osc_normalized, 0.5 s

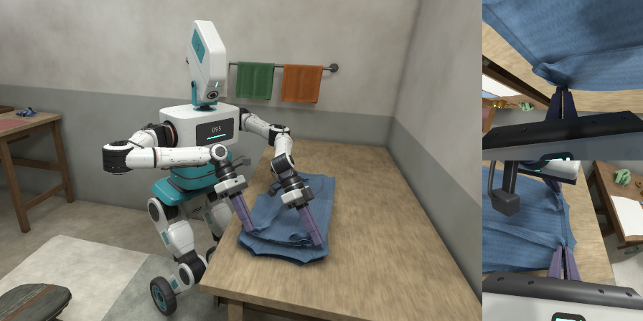R 542 -183 866, 62 2 -79, 31 -93 22, 6. L 727 -73 865, 68 -7 -73, -18 95 -25, 4. Base. Camera 1104 -782 1432, -66 65 -38, 69 72 3

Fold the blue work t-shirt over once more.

[0.032, -0.082, -0.005, -0.006, 0.001, -0.003, 0.93, 0.009, -0.032, 0.000, -0.011, -0.005, -0.011, 0.97, 0.000, 0.000, 0.000]
